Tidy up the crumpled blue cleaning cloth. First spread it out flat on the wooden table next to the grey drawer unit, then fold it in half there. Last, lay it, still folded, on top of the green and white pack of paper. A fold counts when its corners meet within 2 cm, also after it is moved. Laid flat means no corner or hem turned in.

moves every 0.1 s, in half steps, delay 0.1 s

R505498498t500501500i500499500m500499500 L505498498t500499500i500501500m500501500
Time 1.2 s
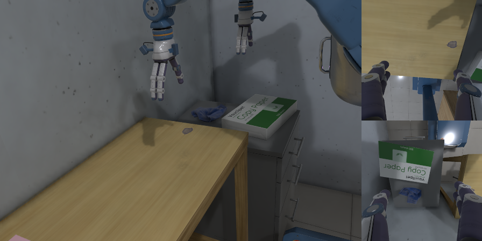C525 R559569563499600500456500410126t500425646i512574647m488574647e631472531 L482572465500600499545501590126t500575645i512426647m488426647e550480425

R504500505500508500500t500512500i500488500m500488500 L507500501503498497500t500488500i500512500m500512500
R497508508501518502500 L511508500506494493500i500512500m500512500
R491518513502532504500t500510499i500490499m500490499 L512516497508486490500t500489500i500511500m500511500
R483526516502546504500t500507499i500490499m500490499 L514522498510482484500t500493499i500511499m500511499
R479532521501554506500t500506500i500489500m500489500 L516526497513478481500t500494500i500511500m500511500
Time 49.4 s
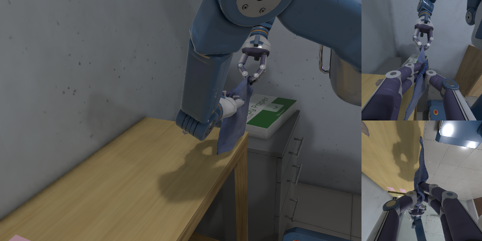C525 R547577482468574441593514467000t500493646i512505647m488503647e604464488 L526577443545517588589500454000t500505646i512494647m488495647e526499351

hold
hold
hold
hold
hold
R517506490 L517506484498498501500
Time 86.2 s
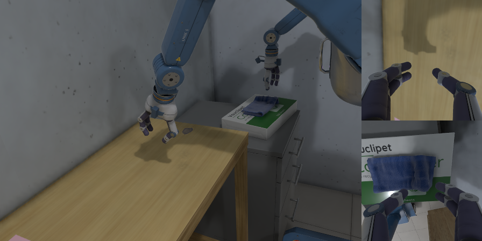C525 R596628595500600501564500577055t500463645i512535646m488535647e653516561 L469601444473590533582540459042t500530646i512471646m488471646e532482399

R507536490
R510528493
R510524493
R510522493
R510520493
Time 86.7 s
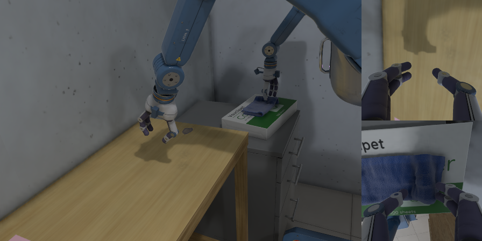C525 R594641594499600501564500577055t500463645i512535646m488535647e637518562 L470601444473590533582540459042t500530646i512471646m488471646e532482399

R511518495
R511508495
hold
hold
hold
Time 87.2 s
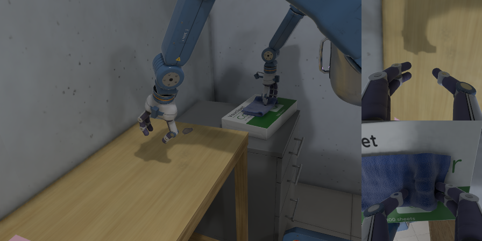C525 R594645594499600501564500577055t500463645i512535646m488535647e634519562 L469601444473590533582540459042t500530646i512471646m488471646e532482399

hold
hold
R507490497
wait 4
R511494495
Rt500498500i500503500m500503500
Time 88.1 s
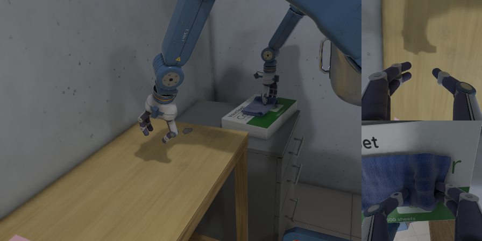C525 R594645594499600501564500577055t500463645i512535646m488535647e634519562 L469601444473590533582540459042t500530646i512471646m488471646e532482399

R512494497
R514494498t500495500i500505500m500505500
R515494500
R515494500t500494500i500505500m500505500
R515496500t500494500
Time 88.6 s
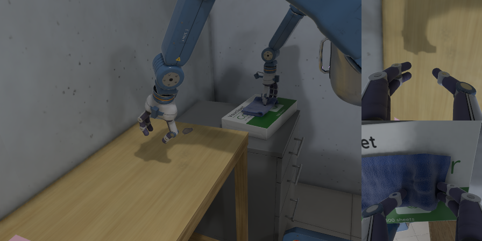C525 R594645595499600501564500577063t500460645i512540647m488540647e634520562 L469601444473590533582540459042t500530646i512471646m488471646e532482399

R514496498t500492500i500505500m500505500
R514494498t500493500m500504500
R514494498t500492500i500506500m500506500
R513494501502500499500t500493500
R513494499i500503500m500503500
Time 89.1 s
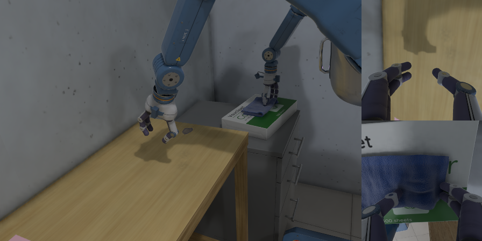C525 R595646596499600501564500577080t500449645i512546647m488547647e634520562 L470601444473590533582540459042t500530646i512471646m488471646e532482399

R512492497t500497500
Rt500499500
Rt500501500
hold
Rt500502500
R511494495t500502500
R511486495t500503500
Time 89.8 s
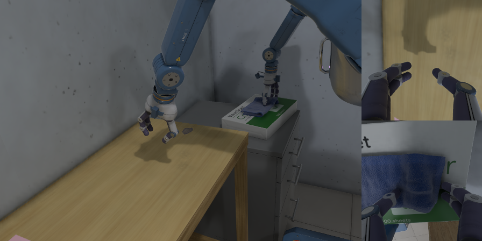C525 R596646597499600501564500577084t500447645i512548647m488548647e634520562 L469601444473590533582540459042t500530646i512471646m488471646e532482399

R511470495
R510452493t500503500
R507438490
R497428484t500509500i500490500m500491500
R481422473t500511500i500488500m500488500
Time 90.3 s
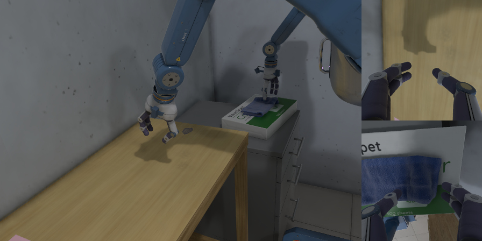C525 R595637596499600502564500577080t500451645i512548647m488548647e641517562 L470601444473590533582540459042t500530646i512471646m488471646e532482399

R469422466t500510500i500488500m500488500
R464424464t500509500i500495500m500495500
R471434465t500504500i500495500m500495500
R481450473t500501500i500499500m500499500
R494468483t500504499i500495499m500495499
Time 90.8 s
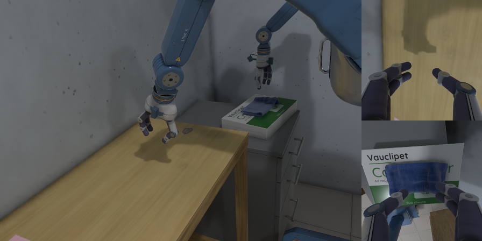C525 R584620590499600502564499577054t500464645i512535647m488535647e643508559 L469601444473590533582540459042t500530646i512471646m488471646e532482399

R504482489t500502500i500498500m500498500
Rt500505500i500496500m500496500
R514496496t500500501i500500501m500500501
Ri500501500
Rm500501500
Rt500501500i500499500m500499500
R510508489t500501500i500499500
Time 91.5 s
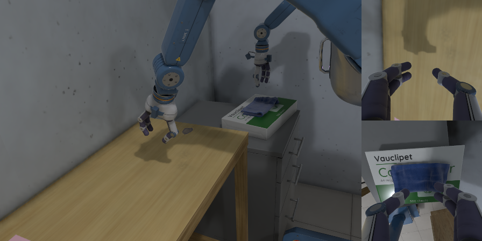C525 R582618588499600502564499577050t500466646i512533647m488533647e642505558 L469601444473590533582540459042t500530646i512471646m488471646e532482399

R504524479
R496546467499502498500
R489564457
R488570455499502498500
R493564459
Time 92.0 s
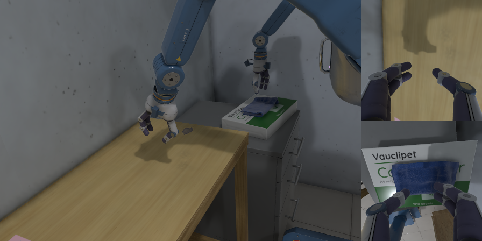C525 R579627583500600501564499577048t500467646i512532647m488532647e631506557 L470601444473590533582540459042t500530646i512471646m488471646e532482399

R499546474499500498500
R506534484
R508526490
R508524494
R510524498
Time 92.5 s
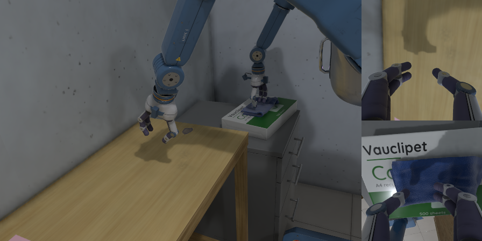C525 R577640577501600500564499577048t500467646i512532647m488532647e616511556 L470601444473590533582540459042t500530646i512471646m488471646e532482399

R510522498
R510512498
hold
hold
hold
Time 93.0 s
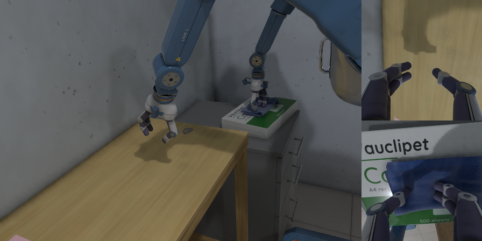C525 R576645577501600500564499577048t500467646i512532647m488532647e613514555 L470601444473590533582540459042t500530646i512471646m488471646e532482399

hold
Rm500500499
R512496497t500499499
hold
Rm500501500
R508496494
R504496489
R502496484
R497496479t500500501m500500501
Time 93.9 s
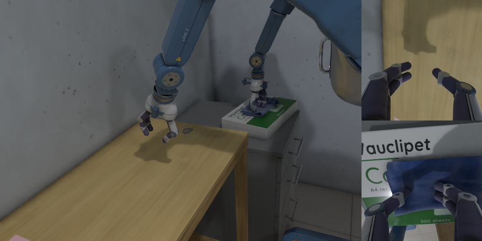C525 R576645577501600501564499577048t500467645i512532646m488533646e612514555 L470601444473590533582540459042t500530646i512471646m488471646e532482399

R494496476t500499501m500501501
R493496475t500503500i500497500m500498500
R492498473t500506499i500494499m500495499
R492498473t500504499i500495499
R496496477t500502500
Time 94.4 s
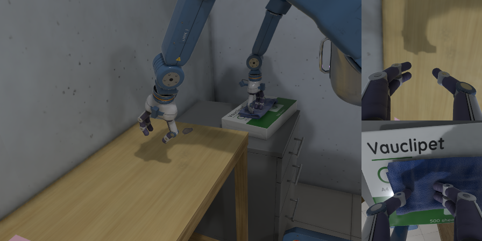C525 R571645571501600501564499577040t500472644i512529646m488530646e605513551 L470601444473590533582540459042t500530646i512471646m488471646e532482399

R499496483i500498500m500498500
R504496489t500499501
hold
hold
R510478498
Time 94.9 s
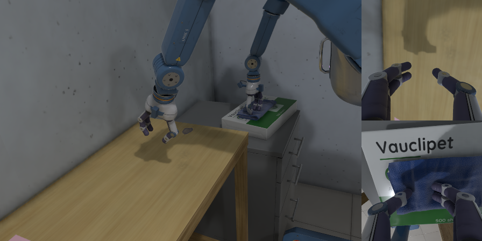C525 R569645569501600500564499577039t500472645i512528646m488529646e604513550 L470601444473590533582540459042t500530646i512471646m488471646e532482399

R510462498502498499500m500500501
R509460496502486499500i500500501
R507470492500472500500t500496501i500504501m500503501
R504480489499454498500t500496500
R501486488499440498500t500497500m500502500
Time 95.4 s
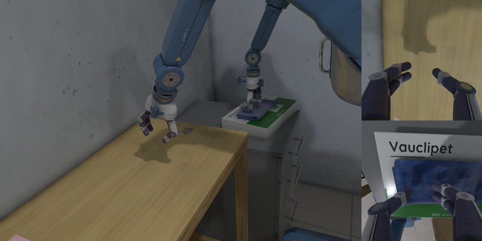C525 R569639568500600500553500585043t500470646i512529647m488530647e607508550 L470601444473590533582540459042t500530646i512471646m488471646e532482399

R499488487497430499500
R497488488498424501500
R497488488498422501500
R499490487497422499500
R497490488499424498500
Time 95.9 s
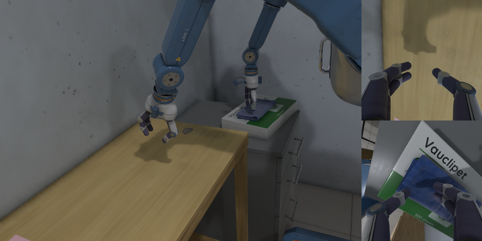C525 R565637565501600498485502599046t500468645i512531647m488531647e604506548 L470601444473590533582540459042t500530646i512471646m488471646e532482399

R497494488499422498500
R497498488498422501500
R497502488497422499500
R497504488497422499500
R494504487498422501500
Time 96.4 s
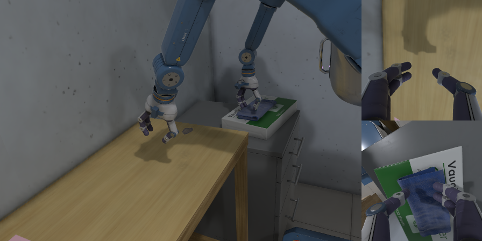C525 R563637562502600498430503572046t500468645i512531647m488531647e600506545 L470601444473590533582540459042t500530646i512471646m488471646e532482399

R494504487498424501500
R497502488500432500500
R499502492500444500500
R499500494500454500500
R503500497499466498500
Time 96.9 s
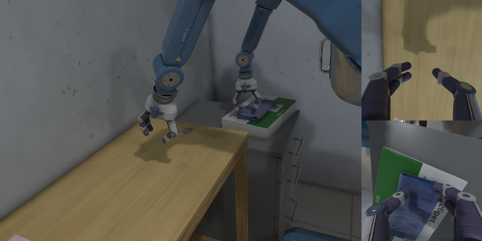C525 R559639560503600498402504517046t500468645i512531647m488531647e595507542 L469601444473590533582540459042t500530646i512471646m488471646e532482399

R505498498499478498500
R505498498500490500500
hold
hold
hold
R506508499502500499500
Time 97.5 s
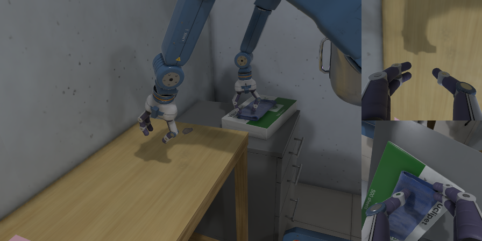C525 R559639559504600497400504507046t500468645i512531647m488531647e594507541 L470601444473590533582540459042t500530646i512471646m488471646e532482399

R505516496504498498500
R505520496
R503516497503498501500
R505514498
R508512499
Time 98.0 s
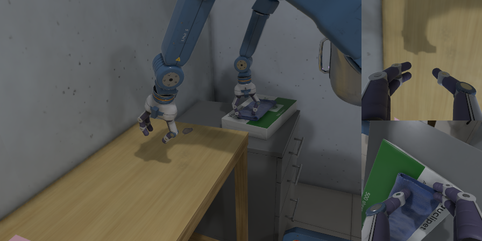C525 R558643558504600499400504505046t500468645i512531647m488531647e591510540 L469601444473590533582540459042t500530646i512471646m488471646e532482399

R507510501502500499500
R507510501
hold
hold
hold
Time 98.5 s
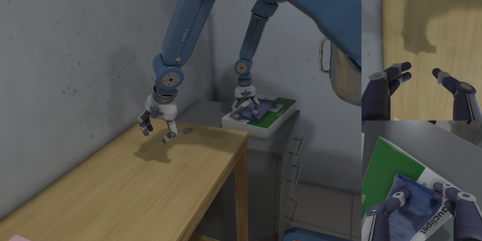C525 R559646558504600499400504505046t500468645i512531647m488531647e590513540 L470601444473590533582540459042t500530646i512471646m488471646e532482399

R508500499500506500500t500498500i500503500m500503500
R510500498500510500500t500495500i500505500m500506500
R512500497502512499500t500494500m500506500
R514498496502510499500t500492500i500505500m500508500
R514498496502510499500t500493500m500508500
R512500497500510500500t500492500i500504500m500510500
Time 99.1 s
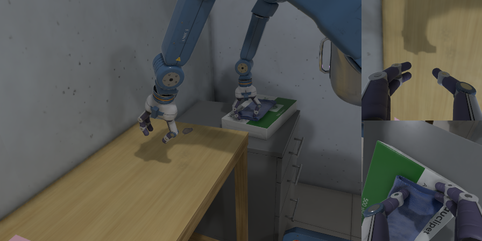C525 R559646558504600499401504512054t500464645i512535647m488535646e590512540 L470601444473590533582540459042t500530646i512471646m488471646e532482399

R512500497500510500500t500493501i500503500
R512498497500508500500m500508501
hold
R508498499502502499500
Rt500502499i500497499m500498500
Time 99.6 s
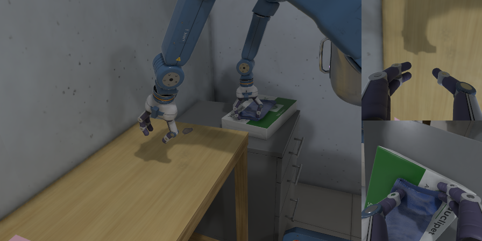C525 R560646557503600499402503518067t500456646i512539647m488542646e591512541 L470601444473590533582540459042t500530646i512471646m488471646e532482399

Rt500509499i500493499m500492500
Rt500516498i500489499m500487499
Rt500515498i500489499m500488499
Rt500509499m500491499
Rt500504500i500494500m500494500
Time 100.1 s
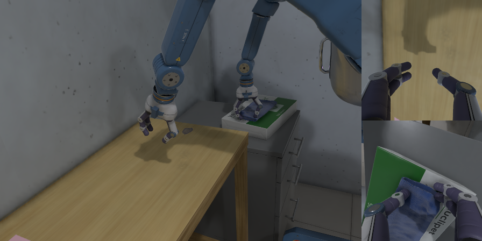C525 R560646557503600499402503518045t500469644i512530646m488532646e591512541 L469601444473590533582540459042t500530646i512471646m488471646e532482399

hold
Rt500500501
R507498501
Ri500500501
Rt500494501i500507501m500505501
Rt500486501i500516501m500514501
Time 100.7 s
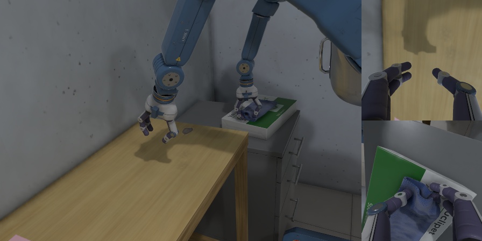C525 R560646557503600499402503518036t500472645i512524646m488527646e591512541 L469601444473590533582540459042t500530646i512471646m488471646e532482399

Rt500483501i500519501m500518501
Rt500485500i500515500m500517500
Rt500488500m500513500
Rt500492499m500510499
Rt500494500m500508500
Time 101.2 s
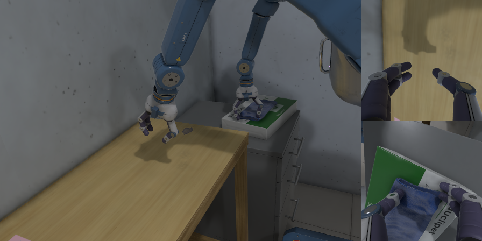C525 R560646557503600499402503518075t500452645i512544647m488544646e591512541 L470601444473590533582540459042t500530646i512471646m488471646e532482399

Rm500507500
Rt500498500
Rt500501500i500499500m500501500
Rt500507500i500496500m500495500
Rt500512500i500492500m500491500
Rt500513499i500492499m500490500
Ri500493499m500491500
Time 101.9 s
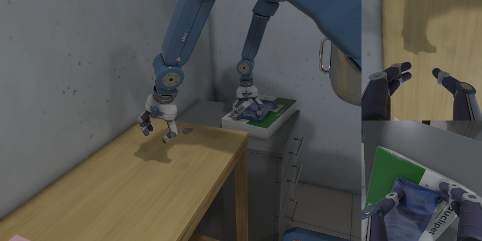C525 R560646557503600499402503518066t500458645i512540647m488542646e591512541 L469601444473590533582540459042t500530646i512471646m488471646e532482399

Rt500506500i500494500m500493500
R509496500m500495500
R509486500
R509474500i500498500m500497500
R511456504i500498500
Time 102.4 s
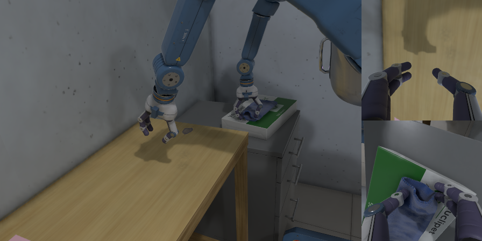C525 R560645557503600499402503518051t500465645i512533646m488535646e591511541 L469601444473590533582540459042t500530646i512471646m488471646e532482399

R515438509t500498500i500502500m500501500
R522422514t500488500i500513500m500512500
R526418519
R527428521
R524442520
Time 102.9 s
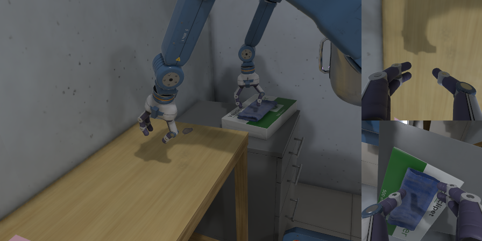C525 R562630559503600499402503518067t500457645i512541647m488542646e602500543 L469601444473590533582540459042t500530646i512471646m488471646e532482399

R520460515
R517476508
R514488502
R512494501
hold
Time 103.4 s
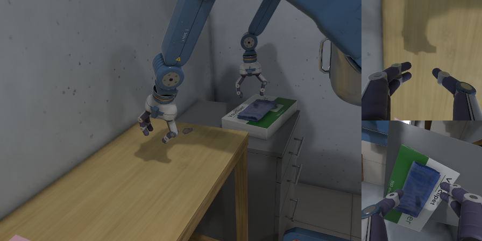C525 R565621563503600499402503518074t500454645i512545646m488545646e611495545 L469601444473590533582540459042t500530646i512471646m488471646e532482399

hold
R512498503500510500500
R514498507497520499500
R519498513496532500500
R523498516494542501500
R528496523493554503500
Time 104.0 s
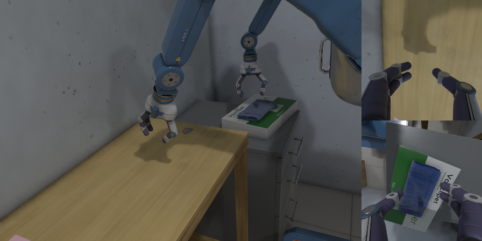C525 R566621564503600497405504530074t500454645i512545646m488545646e613496547 L469601444473590533582540459042t500530646i512471646m488471646e532482399

R532496527491566504500
R538498531488574503500
R539498533488578503500
R539500533485580500500
R539500533482582495500
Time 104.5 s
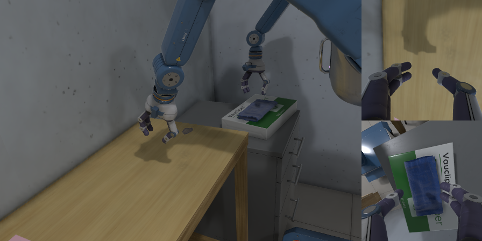C525 R572622571495599488436506577074t500454645i512545646m488545646e627501555 L470601444473590533582540459042t500530646i512471646m488471646e532482399

R539502533480582494500
R538502531480580494500
R538504531479580492500
R538504531479580492500
R539506533475580489500
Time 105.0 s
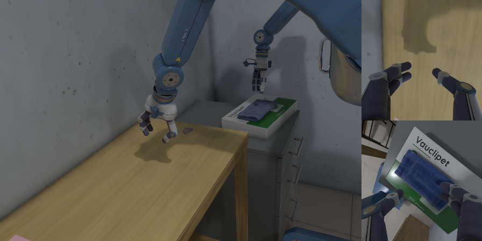C525 R578623580486596477503524597074t500454645i512545646m488545646e639510560 L469601444473590533582540459042t500530646i512471646m488471646e532482399

R539510533472578486500
R536512532471576485500
R535512530471574485500
R535512530470576483500
R535514530469576481500
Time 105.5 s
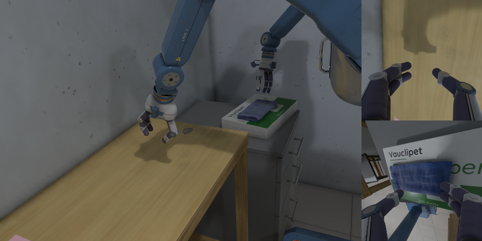C525 R586628590475591465570541559074t500454645i512545646m488545646e641520562 L469601444473590533582540459042t500530646i512471646m488471646e532482399

R534518531467574480500
R534520531466570478500
R530518528466564478500
R526516523469558481500
R523512516476550485500
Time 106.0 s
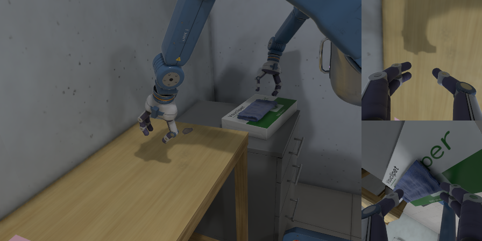C525 R592633597468585457594535500074t500454645i512545646m488545646e635529563 L469601444473590533582540459042t500530646i512471646m488471646e532482399

R521508512479540488500
R516502506485526491500
R512500501490518493500
hold
R508494494
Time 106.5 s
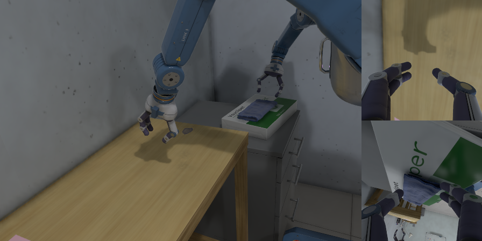C525 R595637602462580454591522465074t500454645i512545646m488545646e631541563 L469601444473590533582540459042t500530646i512471646m488471646e532482399

hold
hold
R508478494505502496500
R513458494508502494500
R516432491511502491500
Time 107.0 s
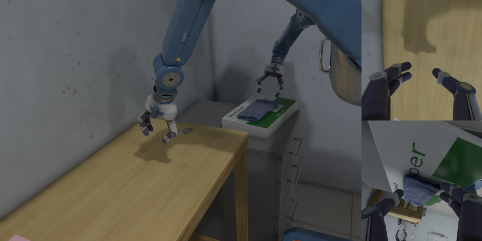C525 R595636602463581454591522465074t500454645i512545646m488545646e632539563 L469601445473590533582540459042t500530646i512471646m488471646e532482399

R521416488514502487500
R524402485518500485500
R525396482517498484500
R528402483515498484500
R529412482513500485500
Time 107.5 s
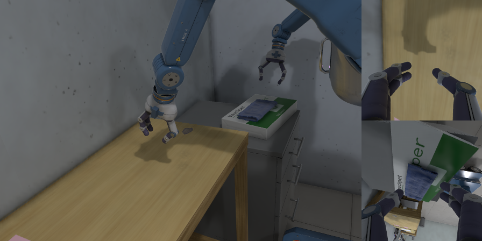C525 R597615600472590467593517468074t500454645i512545646m488545646e662522561 L470601444473590533582540459042t500530646i512471646m488471646e532482399

R529432482509500487500
R529452482505498491500
R527470481502498495500
hold
R525488482
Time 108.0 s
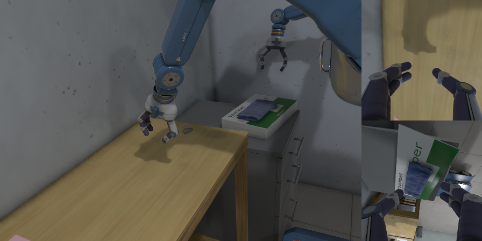C525 R599605600479594473594512469074t500454645i512545646m488545646e670527559 L469601444473590533582540459042t500530646i512471646m488471646e532482399

hold
hold
hold
hold
R524490480
R526490480
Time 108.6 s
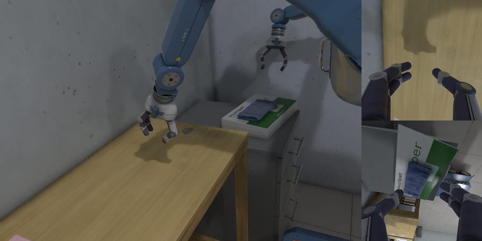C525 R599604600480594473595511469074t500454645i512545646m488545646e670527559 L469601444473590533582540459042t500530646i512471646m488471646e532482399

hold
hold
hold
hold
hold
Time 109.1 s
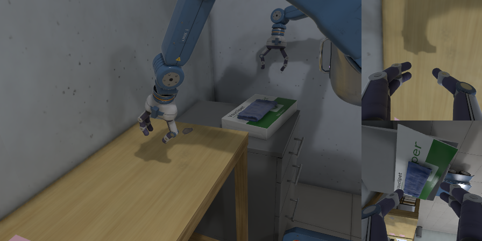C525 R599604599480594472595511469074t500454645i512545646m488545646e671529559 L469601444473590533582540459042t500530646i512471646m488471646e532482399

hold
hold
hold
hold
hold
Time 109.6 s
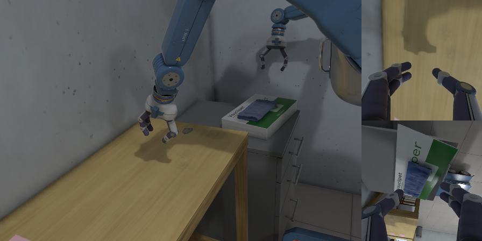C525 R599604599480594472595511469074t500454645i512545646m488545646e671529559 L470601444473590533582540459042t500530646i512471646m488471646e532482399

done
